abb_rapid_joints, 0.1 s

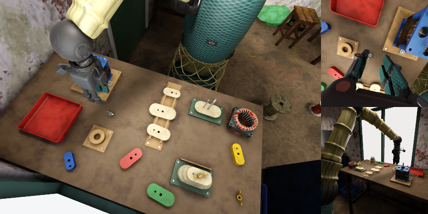R joints 150 -5 -20 95 16 -58 64, 759 -356 136, 1 -1 -100, -100 -3 -1, 40. Torso joints 406. Camera 979 -91 642, -44 -7 -89, -32 94 9
MoveAbsJ [149.8,-5.0,-20.1,94.8,16.4,-58.3,64.5], vmax, fine, tool0;
g_MoveTo 39.8;
Set_torso [406.1];

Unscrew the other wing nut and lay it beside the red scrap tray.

MoveAbsJ [152.5,-2.9,-21.8,94.1,13.8,-61.2,63.5], vmax, fine, tool0;
